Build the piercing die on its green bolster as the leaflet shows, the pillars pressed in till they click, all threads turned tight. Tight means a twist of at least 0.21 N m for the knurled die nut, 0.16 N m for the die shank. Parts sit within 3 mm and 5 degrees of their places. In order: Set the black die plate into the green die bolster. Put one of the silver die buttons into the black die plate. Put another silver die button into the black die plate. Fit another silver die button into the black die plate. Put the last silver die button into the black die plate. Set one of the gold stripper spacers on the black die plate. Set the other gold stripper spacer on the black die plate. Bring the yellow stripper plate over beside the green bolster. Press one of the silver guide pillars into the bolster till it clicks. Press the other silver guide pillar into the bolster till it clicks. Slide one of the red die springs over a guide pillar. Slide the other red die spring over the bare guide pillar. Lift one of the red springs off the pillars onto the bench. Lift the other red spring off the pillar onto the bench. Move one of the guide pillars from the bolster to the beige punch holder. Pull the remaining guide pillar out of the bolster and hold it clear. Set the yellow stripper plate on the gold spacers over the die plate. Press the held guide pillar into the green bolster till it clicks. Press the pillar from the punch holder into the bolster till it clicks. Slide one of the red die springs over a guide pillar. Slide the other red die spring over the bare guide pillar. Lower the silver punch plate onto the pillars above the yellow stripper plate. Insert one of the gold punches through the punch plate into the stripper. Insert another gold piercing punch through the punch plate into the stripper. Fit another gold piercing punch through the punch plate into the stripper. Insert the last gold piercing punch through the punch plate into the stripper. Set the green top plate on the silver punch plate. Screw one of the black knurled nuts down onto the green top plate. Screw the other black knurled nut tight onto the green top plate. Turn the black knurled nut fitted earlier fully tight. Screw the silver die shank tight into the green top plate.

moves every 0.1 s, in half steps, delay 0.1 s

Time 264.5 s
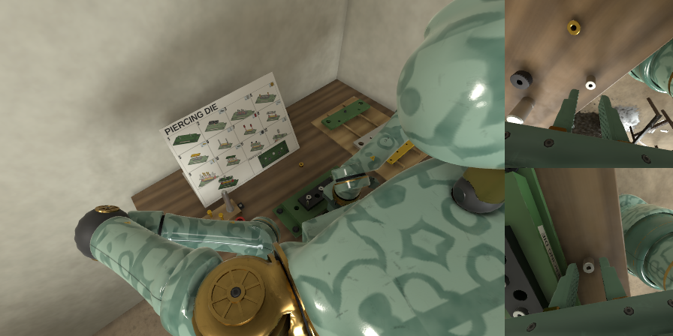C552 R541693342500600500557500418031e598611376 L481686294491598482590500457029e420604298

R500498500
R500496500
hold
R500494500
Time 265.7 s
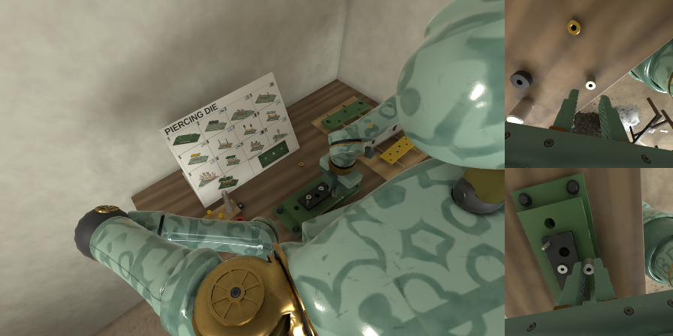C552 R539678359500600500558500418015e604598379 L481686294491598482590500457029e420604298

R496510528
hold
R500500500
hold
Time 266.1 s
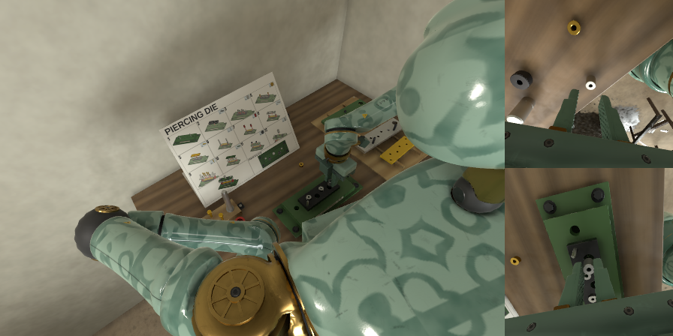C552 R538679366500600500558500418015e604597379 L481686294491598482590500457029e420604298

R500502500502502501500
R500512498516502498500
R500520498528500495500
R498518499522500497500
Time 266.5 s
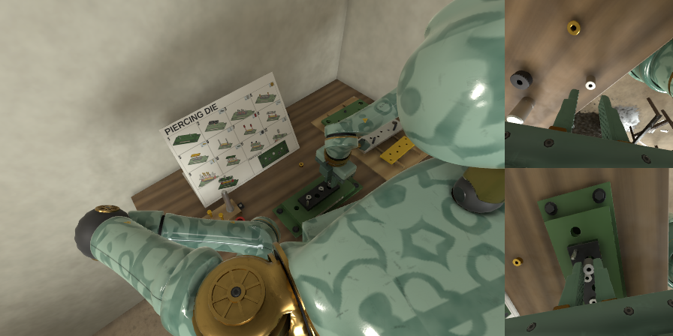C552 R538681366501600508557506418015e603598379 L481686294491598482590500457029e420604298

R498510500
R501506498
R501502494
R500502492
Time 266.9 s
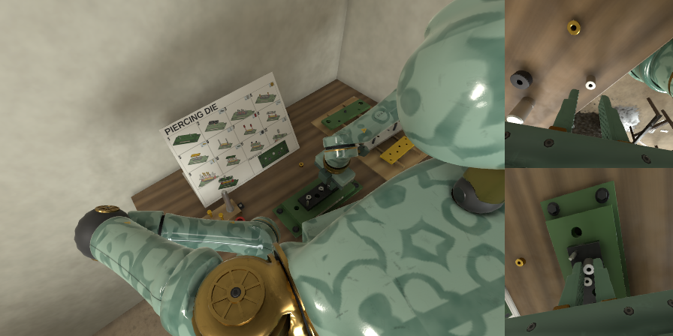C552 R538683366502599514557511419015e600598379 L481686294491598482590500457029e420604298

R500504492496500501500
R501504496484500502500
R500506500472498505500
R502508501478500503500
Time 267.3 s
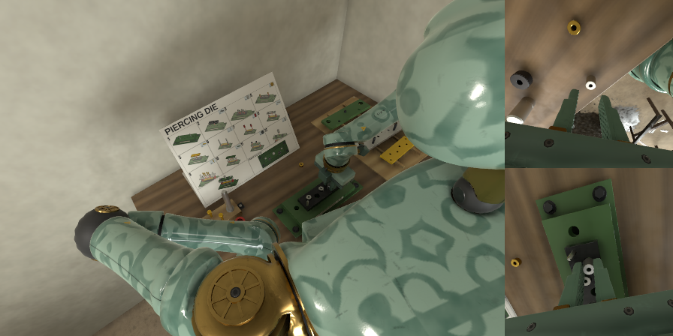C552 R538683366501600507557505418015e601599379 L481686294491598482590500457029e420604298

R502510501492500502500
hold
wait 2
R500502500
R500500500500500500510
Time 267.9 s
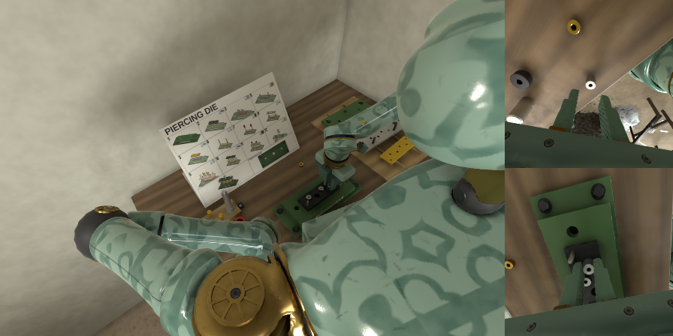C552 R538684366499600501557501418015e604600379 L481686294491598482590500457029e420604298

R500498500500500500506
R500496498
R500488498
R500482498
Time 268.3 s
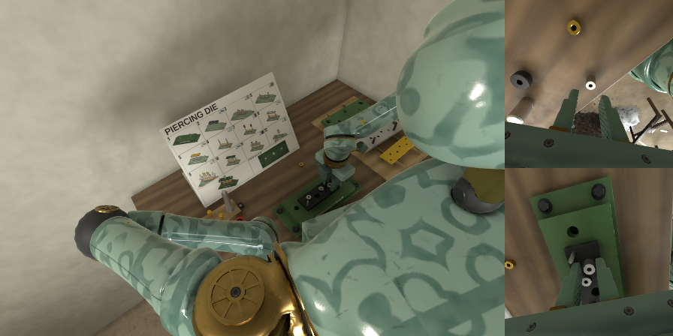C552 R538684366499600501557501418021e604600379 L481686294491598482590500457029e420604298

R502486500
hold
hold
R500500500500500500486
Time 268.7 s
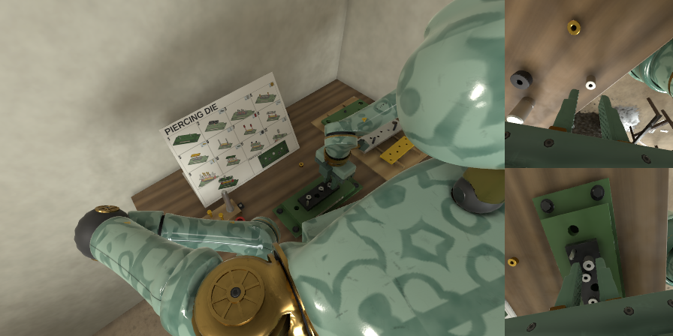C552 R538681366499600501557501418021e604599379 L481686294491598482590500457029e420604298

hold
hold
hold
hold
R500504498
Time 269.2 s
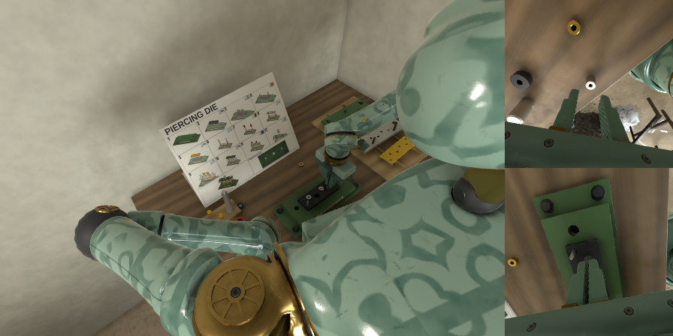C552 R538681366499600501557501418003e604599379 L481686294491598482590500457029e420604298

R500508498
R500512500
R500516500
R500520500
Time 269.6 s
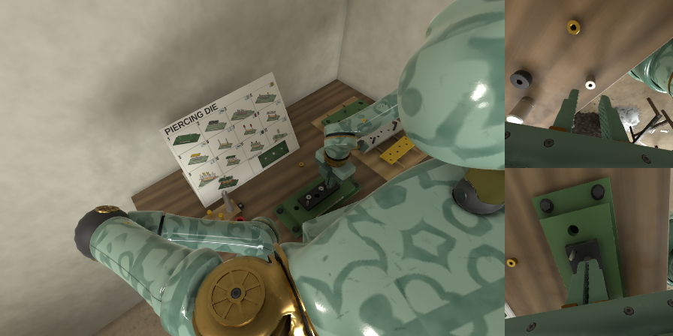C552 R538682366499600501557501418003e604599379 L481686294491598482590500457029e420604298

R502524500
R502528500
R502530500
hold
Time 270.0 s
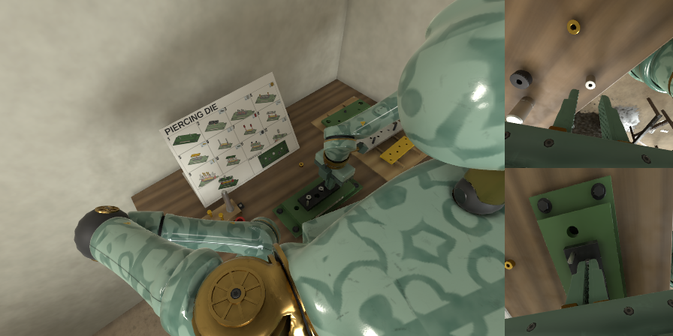C552 R538684366499600501557501418003e603601379 L481686294491598482590500457029e420604298

R502526500
hold
hold
R500512500 L499518504500498500500
R500500500500500500500 L499536506e505534486
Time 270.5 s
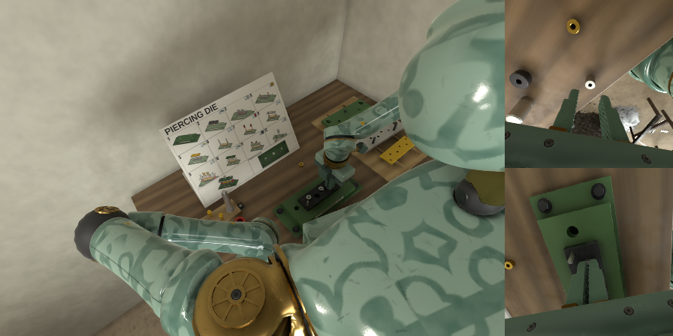C552 R538684366499600501557501418003e603601379 L481686293491598482590500457029e420604298

R500496498 L501536504e504538481
R500496498500500502523 L500524500e504528483
L501512498
R502494500 L502502500502500500470
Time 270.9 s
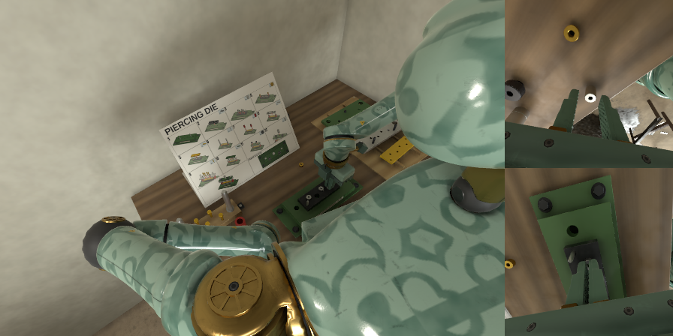C552 R538684366499600501557501418006e603600379 L481693294491598481591500458029e420611295

R500474502
R499450506 L500498500
R500430518 L500498498
R501424537 L500496500
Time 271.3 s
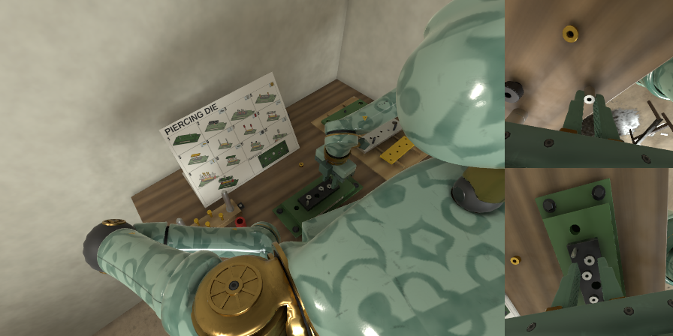C552 R538678367499600501557502418026e605597379 L481693295491598482591500458015e420611295

R500434558500500498500 L509484510500504500500
R500452576 L518468524500510500500
R499470589 L532456548500518502500
R500488595 L547452565498524500500
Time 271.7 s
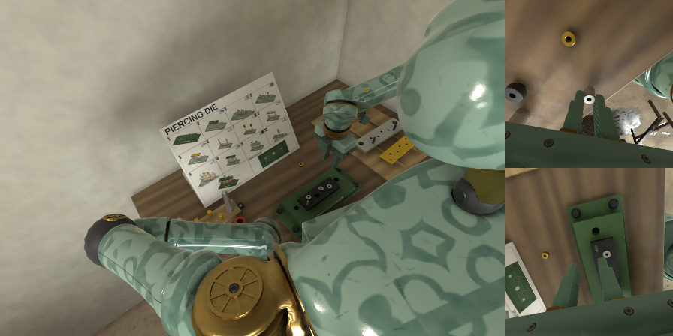C552 R538665378499600501557501418026e607587380 L483690297491598483589500455015e421609298

R501504597 L554452578498526500500
R500514595 L556456579500526500500
R499520591 L556460579500526500500
R499524589 L556462579500526500500
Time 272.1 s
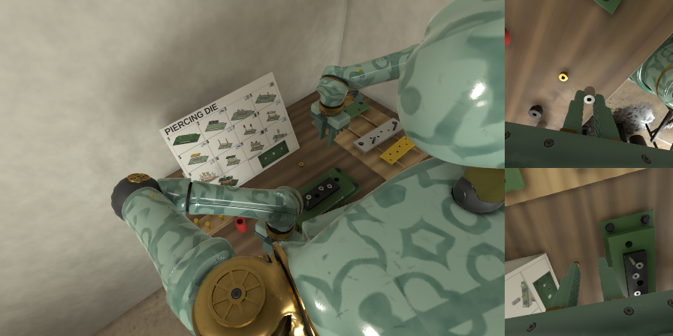C552 R538664399499600500557501418026e605587380 L494680312487598484579501439015e433602316

R499524574500500500500 L557464581502526500500
R501520553 L557468581502526500500
R501512529 L557472583500526500500e561492539
L559478582500526500500e564498534
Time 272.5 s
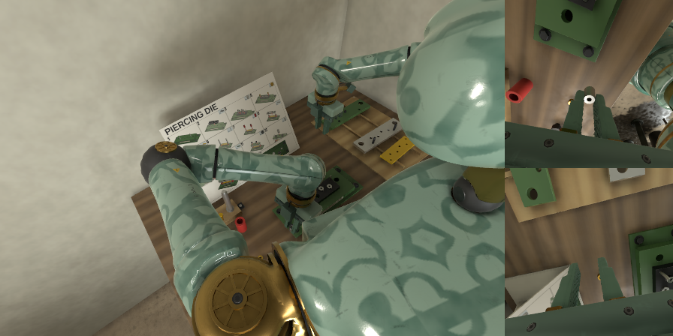C552 R537668413499600499557500418026e597591380 L504673327484598486567501426015e447596328

L559486582501526498500
R500498498 L558494585502526500500
L555514581502526500500
L551532574502526500500
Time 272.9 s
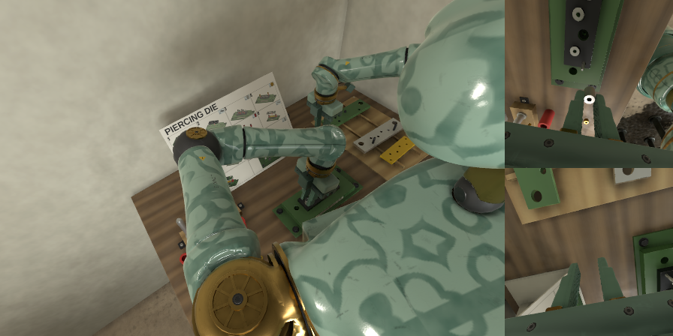C552 R538669416499600500557500418026e597592380 L517669345482598489552500414015e462596335

L535546551502522500500
L516548525504516499500
L504534507504508499500
hold
